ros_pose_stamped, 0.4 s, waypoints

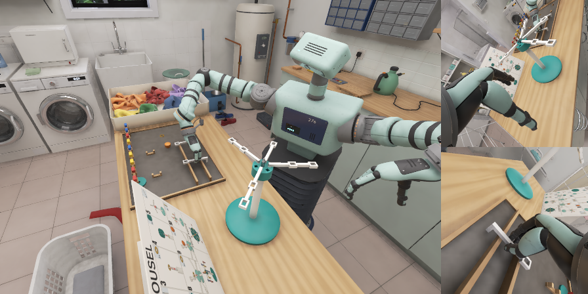R 461 -303 40, 0 0 -100, 42 91 0, 2, tips 13 31 104, 17 47 105, 3 46 105. L 503 294 309, 1 1 -100, -47 88 0, 81, tips 13 10 103, 18 -89 104, 3 -90 105. Base. Camera 935 231 647, -61 -51 -60, -66 75 2
right_pose: {position: {x: 0.4610, y: -0.3030, z: 0.0401}, orientation: {x: 0.213, y: 0.977, z: 0.000, w: 0.001}}
right_gripper: {position: 0.0025}
right_thumb: {thumb_x: 0.0132, thumb_y: 0.0310, thumb_z: 0.1042}
right_index: {index_x: 0.0174, index_y: 0.0466, index_z: 0.1049}
right_middle: {middle_x: 0.0031, middle_y: 0.0456, middle_z: 0.1052}
left_pose: {position: {x: 0.5026, y: 0.2935, z: 0.3087}, orientation: {x: -0.243, y: 0.970, z: 0.003, w: 0.006}}
left_gripper: {position: 0.0806}
left_thumb: {thumb_x: 0.0127, thumb_y: 0.0104, thumb_z: 0.1033}
left_index: {index_x: 0.0178, index_y: -0.0891, index_z: 0.1042}
left_middle: {middle_x: 0.0034, middle_y: -0.0896, middle_z: 0.1052}
base: {forward: 0.0000, left: 0.0000, turn_left: 0.000}

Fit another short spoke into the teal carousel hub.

right_pose: {position: {x: 0.4661, y: -0.2756, z: 0.1794}, orientation: {x: 0.244, y: 0.969, z: 0.025, w: 0.013}}
right_gripper: {position: 0.0000}
right_thumb: {thumb_x: 0.0148, thumb_y: 0.0487, thumb_z: 0.0971}
right_index: {index_x: 0.0168, index_y: 0.0355, index_z: 0.1002}
right_middle: {middle_x: 0.0036, middle_y: 0.0385, middle_z: 0.1017}
left_pose: {position: {x: 0.5024, y: 0.2935, z: 0.3089}, orientation: {x: -0.243, y: 0.970, z: 0.003, w: 0.006}}
left_thumb: {thumb_x: 0.0127, thumb_y: 0.0103, thumb_z: 0.1033}
base: {forward: 0.0000, left: -0.0001, turn_left: 0.000}
